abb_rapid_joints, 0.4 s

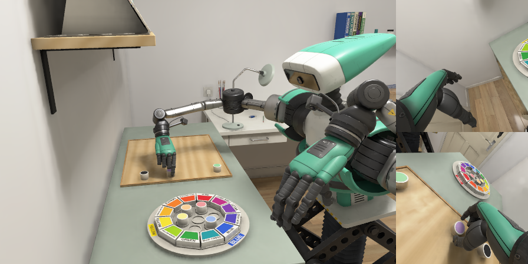R joints 106 54 -103 68 134 -82 -92, 552 -293 34, 0 1 -100, -17 98 1, 28, tips 15 17 124, 15 76 126, 6 44 74, -10 40 66, -21 40 59. L joints 123 106 -66 135 92 -100 43, 336 386 256, 0 0 -100, -96 -29 0, 96, tips 15 12 123, 21 -106 124, 4 -106 125, -13 -107 122, -28 -104 102. Torso joints 186. Base. Camera 586 853 570, -12 -94 -32, -99 14 -2
T_ROB_R: MoveAbsJ [105.8,54.0,-102.6,67.9,133.5,-82.2,-91.9], vmax, fine, tool0;
T_ROB_R: g_MoveTo 27.8;
T_ROB_R: Set_thumb [15.1,17.3,124.2];
T_ROB_R: Set_index [14.5,76.3,125.6];
T_ROB_R: Set_middle [6.5,43.9,73.8];
T_ROB_R: Set_ring [-10.1,40.1,66.0];
T_ROB_R: Set_little [-21.1,39.6,59.4];
T_ROB_L: MoveAbsJ [123.4,106.2,-65.7,135.0,91.7,-99.9,42.6], vmax, fine, tool0;
T_ROB_L: g_MoveTo 96.0;
T_ROB_L: Set_thumb [15.1,12.0,123.1];
T_ROB_L: Set_index [21.1,-105.7,124.2];
T_ROB_L: Set_middle [4.0,-106.2,125.3];
T_ROB_L: Set_ring [-12.5,-106.9,121.5];
T_ROB_L: Set_little [-28.1,-104.4,102.2];
Set_torso [186.2];
Set_base [0.0,0.0,0.0];

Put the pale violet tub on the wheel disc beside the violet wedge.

T_ROB_R: MoveAbsJ [105.7,54.0,-102.5,67.8,133.5,-82.1,-92.0], vmax, fine, tool0;
T_ROB_R: g_MoveTo 20.7;
T_ROB_R: Set_thumb [15.1,22.3,124.2];
T_ROB_R: Set_index [15.5,70.3,125.6];
T_ROB_R: Set_middle [6.5,43.9,74.0];
T_ROB_R: Set_ring [-10.1,40.1,65.6];
T_ROB_R: Set_little [-20.8,39.5,59.4];
Set_base [0.0,0.1,0.0];
